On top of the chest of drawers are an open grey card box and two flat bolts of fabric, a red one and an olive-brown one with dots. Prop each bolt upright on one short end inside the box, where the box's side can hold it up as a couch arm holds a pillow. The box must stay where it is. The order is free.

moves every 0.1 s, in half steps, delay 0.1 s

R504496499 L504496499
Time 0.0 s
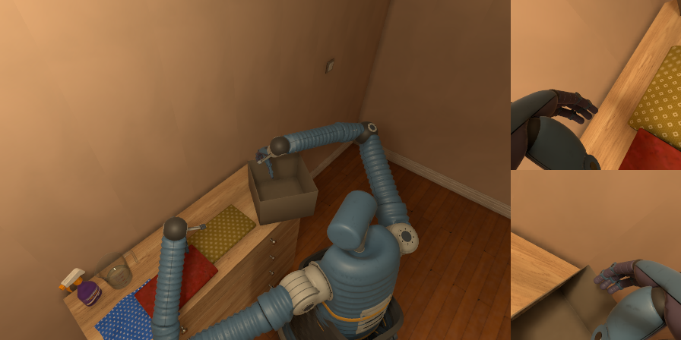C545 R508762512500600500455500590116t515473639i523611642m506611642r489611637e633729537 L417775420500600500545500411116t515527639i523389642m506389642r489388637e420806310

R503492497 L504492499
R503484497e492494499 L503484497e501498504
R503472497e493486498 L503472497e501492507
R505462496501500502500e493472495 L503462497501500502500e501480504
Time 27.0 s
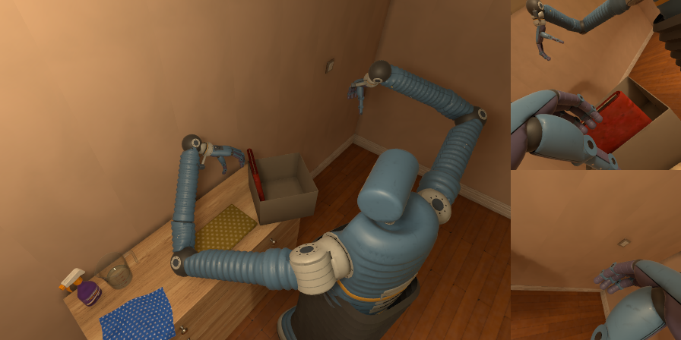C545 R615695548500600500489500599116t515473639i523611642m506611642r489612637e730692511 L468747497530595507408531475077t515504642i523412642m506412642r489413638e425770389

L433566499490494535500
L438570501490494535500
L443576501490496535500
L448582500489496533500
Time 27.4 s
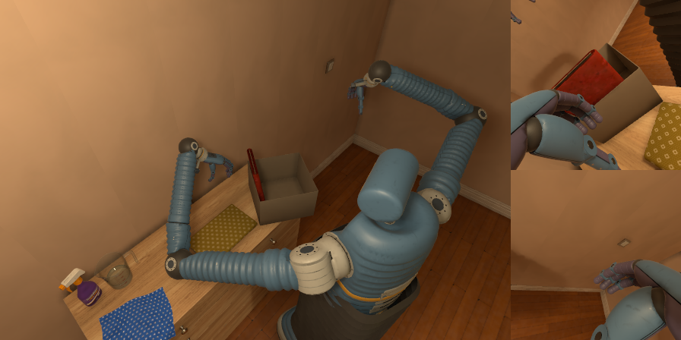C545 R615695549500600499489500599116t515473639i523611642m506611642r489612637e730692511 L450763497502600500405502468076t515504642i523413642m506413642r489413638e422766385

L452586502490496532500
L459588504492498528500
L466592503493498522500
L473594502493498519500
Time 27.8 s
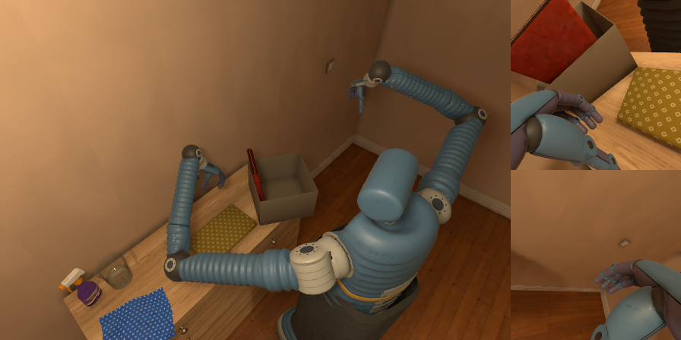C545 R614695548500600500489500599116t515473639i523611642m506611642r489612637e730692511 L439779497482598493408480466076t515504642i523413642m506413642r489413638e422767383

L480588501496500517500
L489580499498500510500
L496560498
L499540498500500503500
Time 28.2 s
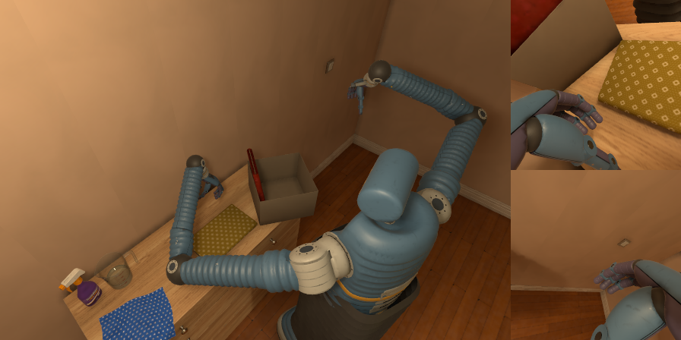C545 R614695549500600499489500599116t515473639i523611642m506611642r489612637e730692511 L432801497469594488412467467076t515504642i523413642m506413642r489413638e423771381

L499518498
hold
L500496497
hold
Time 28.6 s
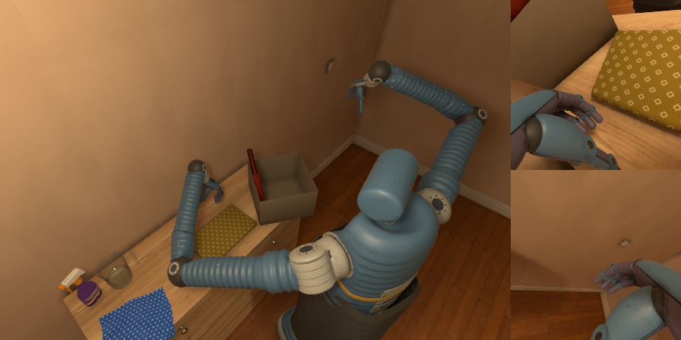C545 R615695548500600500489500599116t515473639i523611642m506611642r489612637e730692511 L432807497468594487412465467076t515504642i523413642m506413642r489413638e424773381

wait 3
L503496500
hold
hold
L499496498
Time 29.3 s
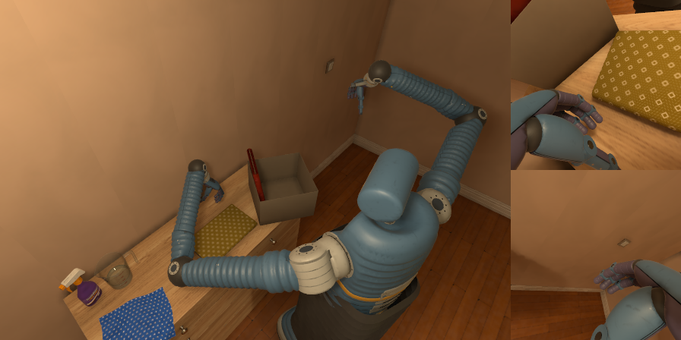C545 R615695549500600499489500599116t515473639i523611642m506611642r489612637e730692511 L432807498468594487412465467076t515504642i523413642m506413642r489413638e424773381

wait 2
L511512509502502499500
L520530520502504499500
L519544516500504500500
L511550504e508516506
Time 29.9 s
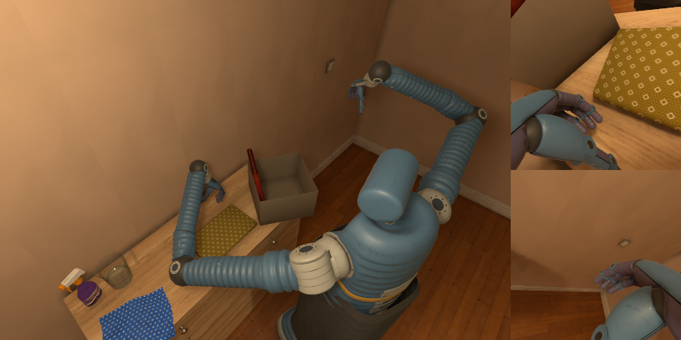C545 R615695548500600500489500599116t515473639i523611642m506611642r489612637e730692511 L434810500468594488412466468076t515504642i523413642m506413642r489413638e425775383

L508552493
L510544487
L518524482
L526508475
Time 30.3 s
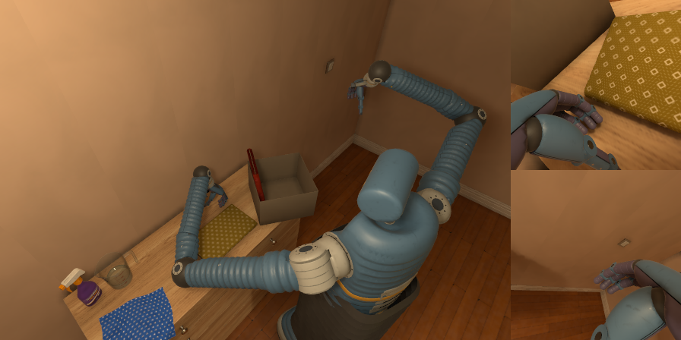C545 R615695549500600499489500599116t515473639i523611642m506611642r489612637e730692511 L436821500468594488411466469076t515504642i523413642m506413642r489413638e427778382

L535500464500502500500
L542498456
L544496449500502500500
L544498447
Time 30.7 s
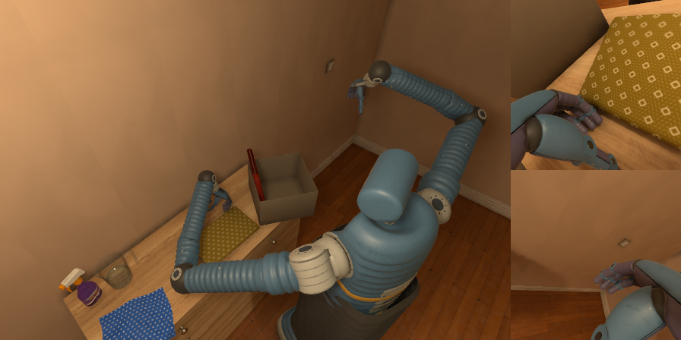C545 R615695549500600499489501599116t515473639i523611642m506611642r489612637e730692511 L443822494468594489411466469076t515504642i522414642m506413642r489413638e426779376

L544498444500502500500
L541498441
L539498441i502499501
L537498442499502498500
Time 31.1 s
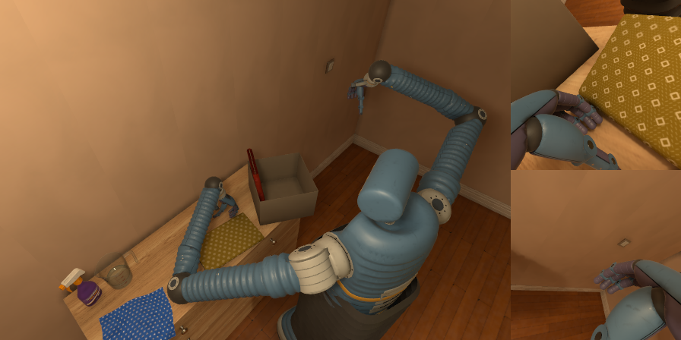C545 R615695548500600499489500599116t515473639i523611642m506611642r489612637e730692511 L451822484467594489411465470076t515504642i522414642m506413642r489413638e425779366

L536498440499504498500i502499500
L533498437
L530498437
L529496436500502500500i501501500
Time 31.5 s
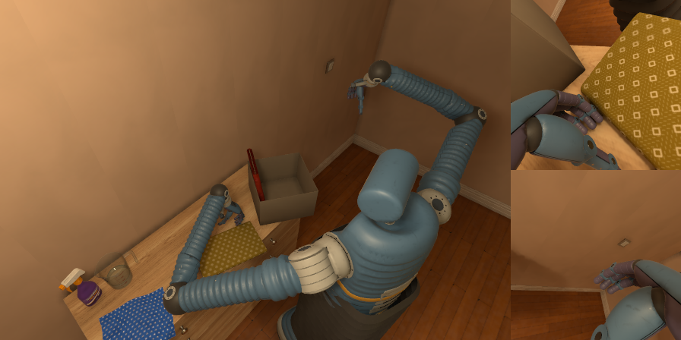C545 R615695549500600499489501599116t515473639i523611642m506611642r489612637e730692511 L460822470467594489411466471077t515504642i523412642m506413642r489413638e423778356

L526498435
L523498435
L520498441499502498500
L515494453498502501500i500502500
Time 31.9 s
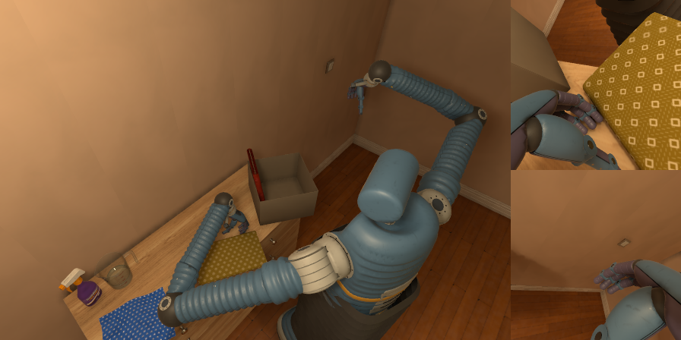C545 R615695548500600499489500599116t515473639i523611642m506611642r489612637e730692511 L466822457467594490411466471077t515504642i524412642m506413642r489413638e422773344

L507474481498498507500
L505450506495494512500
L517436514493490519500
L537438503491488526500
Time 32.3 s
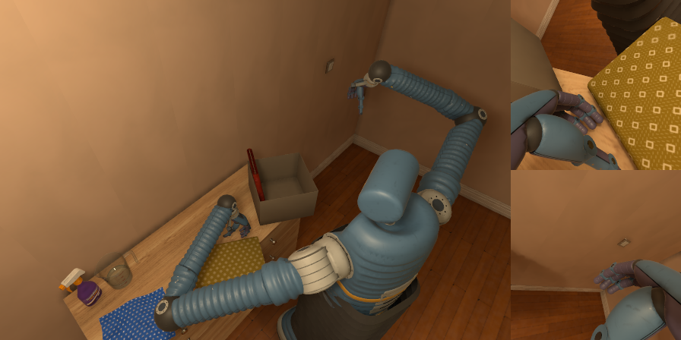C545 R614695548500600500489500599116t515473639i523611642m506611642r489612637e730692511 L467817452463592488413461471076t515504642i523414642m506413642r489413638e421771343

L566456478488488529500i500499500
L589478456486488530500e510524570
L598488445488490529500e505506577
L597492444488490529500e499484591
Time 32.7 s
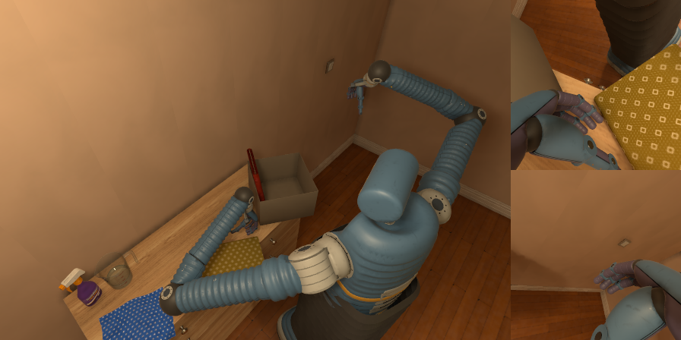C545 R614695549500600499489501599116t515473639i523611642m506611642r489612637e730692511 L477808449449583478423445468076t515504642i524413642m506413642r489413638e422774357

L595502448487494527500e500478605
L589514456487498525500e508478614
L569542470488508520500e511476602
L544568481492516515500e508472580
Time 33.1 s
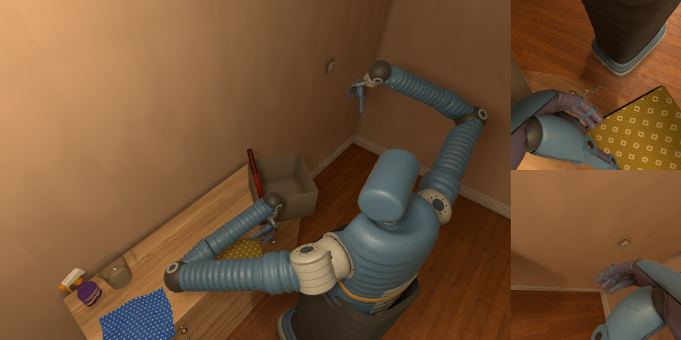C545 R615695549500600500489500599116t515473639i523611642m506611642r489612637e730692511 L498808437432566468441425471076t515504642i524413642m506413642r489413638e422771378

L515574477493514511500e498464547
L491566468495508510500e490462519
L483548467498504507500e489466502
L485532476498502504500e490482495
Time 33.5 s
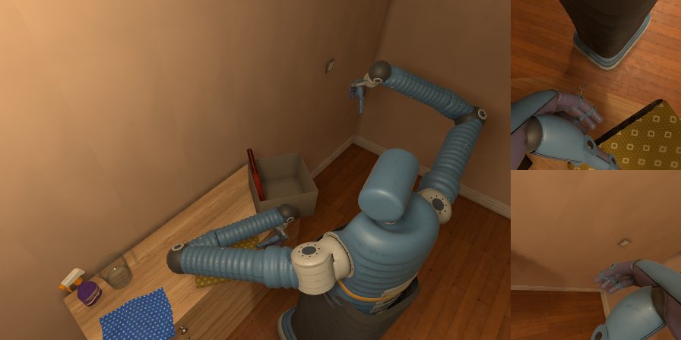C545 R615695549500600499489501599116t515473639i523611642m506611642r489612637e730692511 L502822433423556471447417480076t515504642i524413642m506413642r489413638e422764390

L491516487
hold
hold
hold
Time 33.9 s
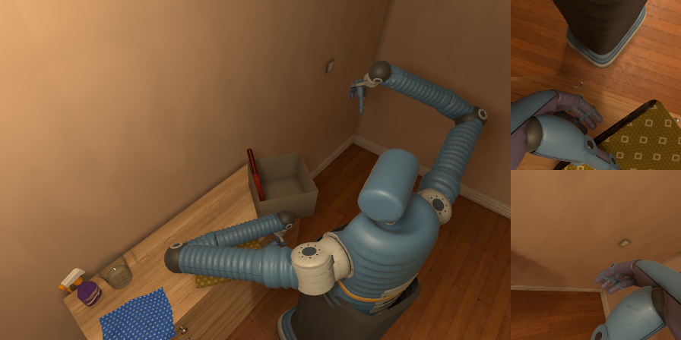C545 R615695548500600499489500599116t515473639i523611642m506611642r489612637e730692511 L500827430421554471449416482076t515504642i524413642m506413642r489413638e422762389

L500498497
hold
hold
L497500497
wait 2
